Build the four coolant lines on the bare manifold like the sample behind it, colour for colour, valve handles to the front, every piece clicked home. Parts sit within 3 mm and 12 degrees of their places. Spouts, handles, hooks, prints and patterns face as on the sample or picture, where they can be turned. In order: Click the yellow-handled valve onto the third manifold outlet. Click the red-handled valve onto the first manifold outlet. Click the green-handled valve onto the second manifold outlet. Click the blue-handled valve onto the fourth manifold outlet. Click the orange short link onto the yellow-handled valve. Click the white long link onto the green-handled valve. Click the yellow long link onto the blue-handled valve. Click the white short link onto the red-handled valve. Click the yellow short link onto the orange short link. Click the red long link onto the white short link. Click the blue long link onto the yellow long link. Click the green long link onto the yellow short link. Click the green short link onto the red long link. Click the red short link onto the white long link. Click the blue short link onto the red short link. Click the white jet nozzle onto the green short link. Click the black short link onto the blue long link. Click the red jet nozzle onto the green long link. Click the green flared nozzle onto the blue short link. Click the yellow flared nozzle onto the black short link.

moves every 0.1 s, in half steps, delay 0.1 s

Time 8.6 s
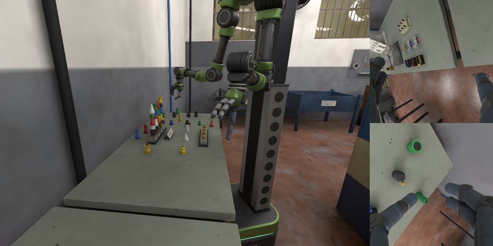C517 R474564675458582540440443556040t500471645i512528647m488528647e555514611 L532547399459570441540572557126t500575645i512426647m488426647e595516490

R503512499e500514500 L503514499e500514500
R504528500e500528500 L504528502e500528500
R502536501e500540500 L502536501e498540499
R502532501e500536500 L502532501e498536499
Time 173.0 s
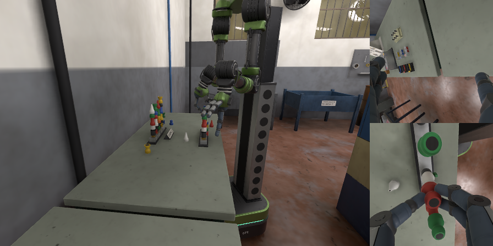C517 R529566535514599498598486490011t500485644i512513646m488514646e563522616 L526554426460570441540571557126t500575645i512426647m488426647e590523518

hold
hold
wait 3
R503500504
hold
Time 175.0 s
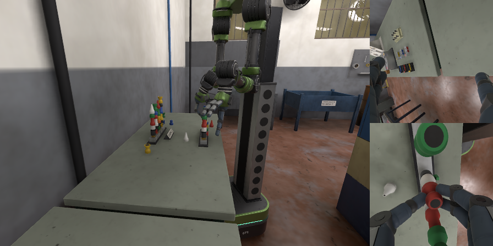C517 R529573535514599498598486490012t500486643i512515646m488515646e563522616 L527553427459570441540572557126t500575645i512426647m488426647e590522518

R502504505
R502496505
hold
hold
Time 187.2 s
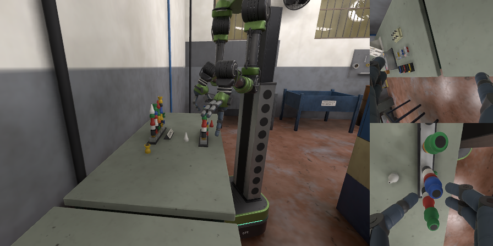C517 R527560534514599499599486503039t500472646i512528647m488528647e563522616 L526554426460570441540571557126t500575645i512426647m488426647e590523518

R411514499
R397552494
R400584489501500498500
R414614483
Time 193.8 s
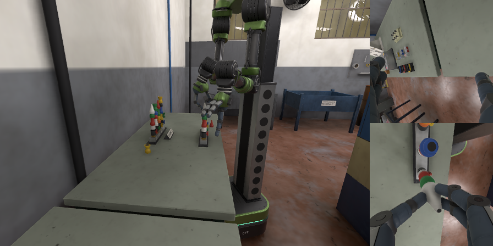C517 R527556518519598503598481503011t500486644i512513647m488515646e557518597 L526554426460570441540571557126t500575645i512426647m488426647e590523518

R499534502
R501536503
R500540504t500522489i500480491
R500538504
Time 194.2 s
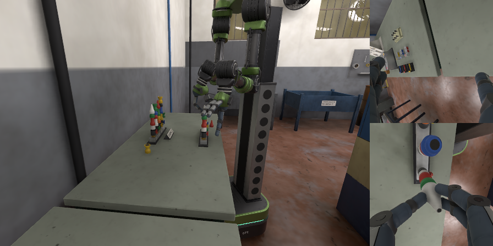C517 R526560517519598502598481503011t500486644i512514647m488515646e557518598 L526553426459570441540572557126t500575645i512426647m488426647e590522518

R500532504
R502520505
R503510508
R503502508
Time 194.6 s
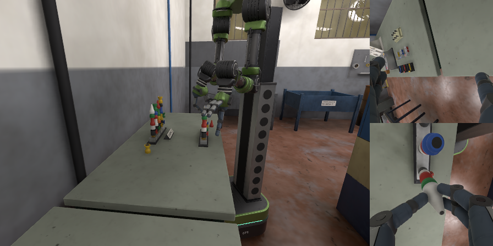C517 R526560517519598502598481503012t500487643i512517647m488518646e557518597 L527553426459570441540572557126t500575645i512426647m488426647e590522518

R504498506
R503498504
R503498504
hold
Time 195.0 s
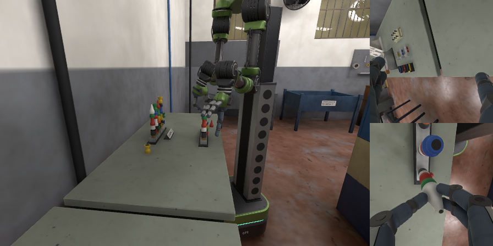C517 R526560517519598503598480502012t500487643i512515647m488516646e557518598 L526554426460570441540571557126t500575645i512426647m488426647e590523518

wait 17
Rt500522489i500479491m500481493
hold
hold
Rt500520490i500481492m500483493
R503498504t500509496i500491497m500492497
Rt500499500i500501500m500501500
Rt500498500i500502500m500502500
Rt500497500i500503500m500503500
R503496504t500496500i500504500m500504500
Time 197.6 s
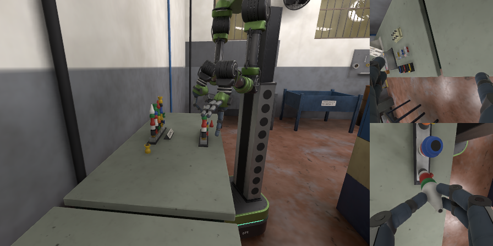C517 R526560518519598503598481503015t500485644i512516648m488518647e557518598 L526554426460570441540571557126t500575645i512426647m488426647e590523518

R503484504t500489501i500512499m500510500
R501466503t500488501i500512499
R499448506t500491501i500508499
R495438513t500495501
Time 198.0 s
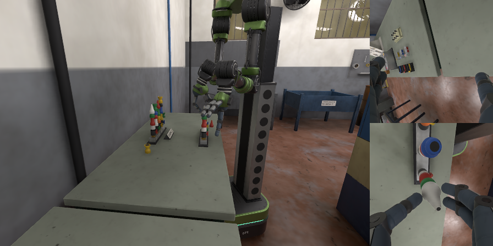C517 R526558518519598503598481503032t500476644i512525647m488526647e557518598 L526554426460570441540571557126t500575645i512426647m488426647e590523518

R484448539500502500500
R470468568500504500500
R452496599499506502500
R441514620499508502500
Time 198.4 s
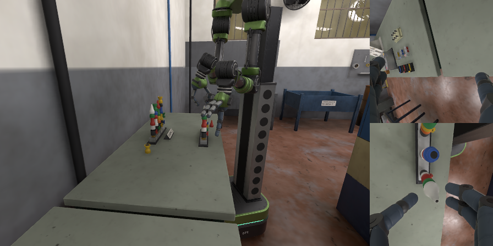C517 R524549522519598502598481502040t500471645i512528647m488528647e557519599 L526554426459570441540571557126t500575645i512426647m488426647e590523518

R432528632499508502500
R431534635499510502500
R427538633501510503500
R426538631501510503500
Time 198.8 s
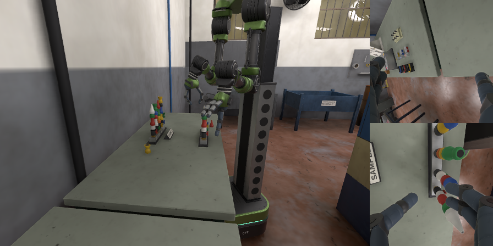C517 R513553542519598500598481497040t500471645i512528647m488528647e559522614 L526553426459570441540571557126t500575645i512426647m488426647e590523518

R424540630501508503500
R423540629500508504500
R419542627500508504500
R417542626500508504500
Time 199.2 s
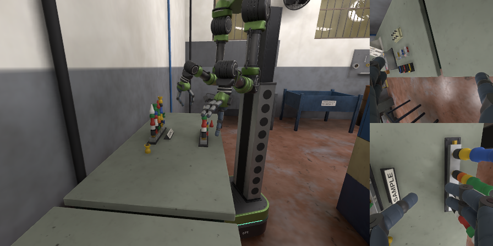C517 R500559563518598500598482492040t500471645i512528647m488528647e564523624 L526554426459570441540571557126t500575645i512426647m488426647e590523518

R415544623501508503500
R411546621501510503500
R407548616501508503500
R402550612500508504500
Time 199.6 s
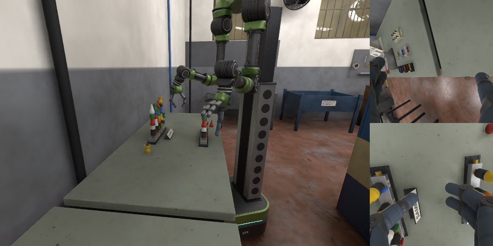C517 R486567583517599498598483488040t500471645i512528647m488528647e567523626 L526553426459570441540572557126t500575645i512426647m488426647e590523518

R396550606500508504500
R393552603500508504500
R389552598503508504500
R389556594503506504500
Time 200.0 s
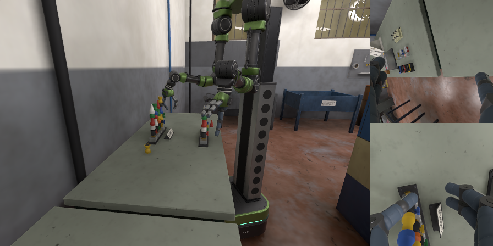C517 R469575601516599497597484483040t500471645i512528647m488528647e560522624 L526553426459570441540572557126t500575645i512426647m488426647e590523518

R385558589501506503500
R387560584501506503500
R395562574
R410564562501504503500
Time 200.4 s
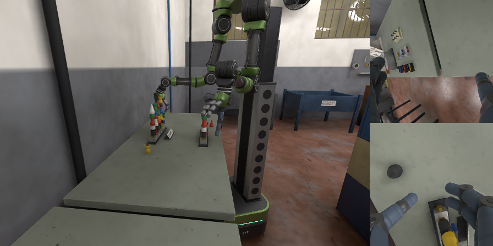C517 R451585616515599497597485479040t500471645i512528647m488528647e545520623 L526553426459570441540572557126t500575645i512426647m488426647e590523518

R436558541
R463548524
R484530510
hold
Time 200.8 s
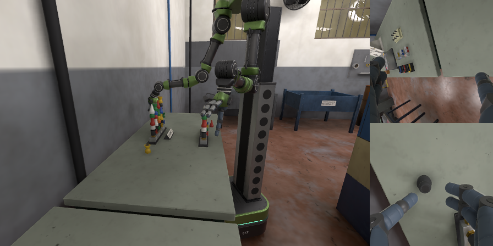C517 R438596624515599497596485478040t500471645i512528647m488528647e530516624 L526553426460570441540572557126t500575645i512426647m488426647e590523518

hold
hold
hold
hold
